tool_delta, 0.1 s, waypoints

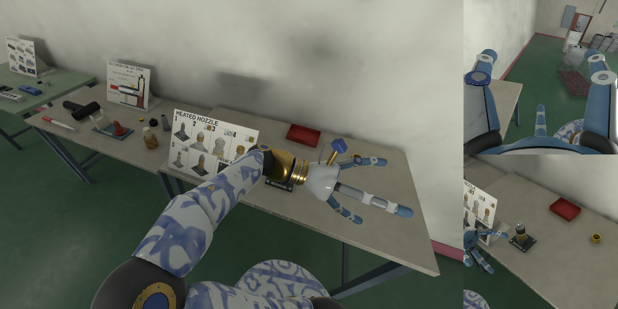R 302 342 214, 93 7 -35, -36 34 -87, 142, tips 0 -82 147, 71 41 147, -71 41 147. Base. Camera 752, 0 71 70, 100 0 0

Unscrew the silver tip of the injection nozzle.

R500500500 B559468500
